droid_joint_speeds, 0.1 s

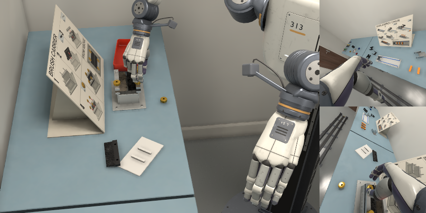R joints 49 132 -109 119 -3 19 69, 166 -529 983, 0 1 -100, 97 23 0, 32, tips 15 23 125, 24 70 125, 7 70 126, -10 40 66, -21 40 59. L joints 95 22 -66 87 60 -97 56, 629 68 1285, 0 0 -100, -100 0 0, 96, tips 15 12 123, 21 -106 124, 4 -106 125, -13 -107 122, -28 -104 102. Torso joints 807. Camera 1237 217 1998, -63 -40 -66, -52 85 -1

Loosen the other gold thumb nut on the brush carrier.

[0.17, 0.07, 0.04, 0.38, 0.82, -1.44, 0.67, 0.67, 0.000, 0.000, 0.000, 0.000, 0.000, 0.000, 0.000, 0.000, 0.000, 0.000, 0.000, 0.000, 0.000, 0.000, 0.000, 0.00, -0.01, 0.00, -0.02, 0.00, 0.01, -0.01, 0.00, 0.000, 0.000, 0.000, 0.000, 0.000, 0.000, 0.000, 0.000, 0.000, 0.000, 0.000, 0.000, 0.000, 0.000, 0.000, 0.000]
